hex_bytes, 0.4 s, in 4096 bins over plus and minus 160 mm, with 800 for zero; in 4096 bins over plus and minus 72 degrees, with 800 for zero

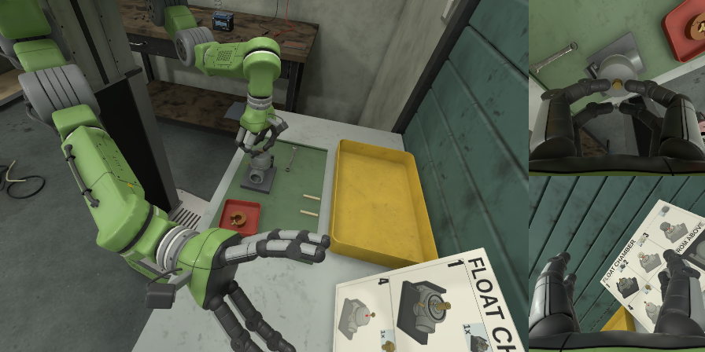R 57 298 86, 89 -11 -44, -18 80 -57, 126, tips 18 -74 147, 18 74 147, -18 74 147, -18 -74 147. L 10 473 551, 0 100 0, -70 0 -71, 16, tips 18 17 130, 18 -16 130, -18 -12 130, -18 11 130. Base. Camera 591, 5 72 69, 100 -7 0

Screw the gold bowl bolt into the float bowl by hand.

80080080080080080000080080080080080080080080080080080080085B8AC8027F880A28ADF38008008008008008008007F780E80080080D800800800
